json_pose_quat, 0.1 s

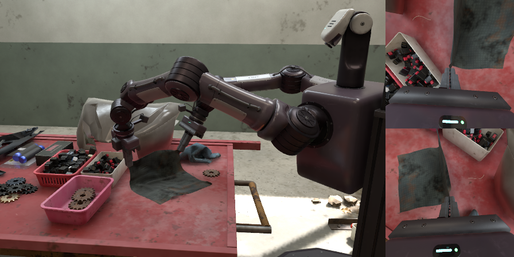R 609 178 96, 15 49 -86, 99 -10 12, 2. L 609 412 98, 17 -17 -97, -99 -3 -17, 2. Camera -409 958 587, 73 -61 -30, -64 -77 0
{"right": {"position": [0.609, 0.178, 0.096], "rotation": [0.133, -0.706, -0.657, -0.231], "gripper": 0.002}, "left": {"position": [0.609, 0.412, 0.098], "rotation": [0.001, 0.707, -0.696, 0.122], "gripper": 0.002}}

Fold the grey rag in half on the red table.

{"right": {"rotation": [0.133, -0.705, -0.657, -0.231], "gripper": 0.000}, "left": {"rotation": [0.000, 0.707, -0.697, 0.122], "gripper": 0.000}}
